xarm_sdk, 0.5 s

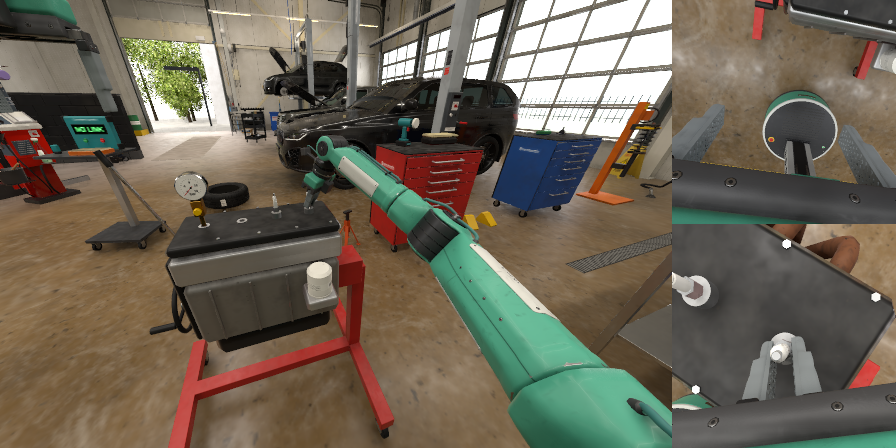R 847 -169 37, 33 30 -90, 67 -74 -1, 16. L 615 236 336, 0 0 -100, 0 -100 0, 110. Camera 144 -29 336, 84 -28 -47, -32 -95 0
right.set_servo_cartesian([846.7, -168.6, 37.2, -179.6, -26.3, 41.7])
right.set_gripper_position(120)
left.set_servo_cartesian([615.1, 235.7, 336.2, 180.0, 0.1, 0.0])
left.set_gripper_position(850)

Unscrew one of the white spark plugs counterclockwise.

right.set_servo_cartesian([848.1, -172.0, 37.5, -180.0, -26.3, 66.1])
right.set_gripper_position(0)
left.set_servo_cartesian([614.3, 235.7, 336.4, 180.1, 0.1, 0.0])
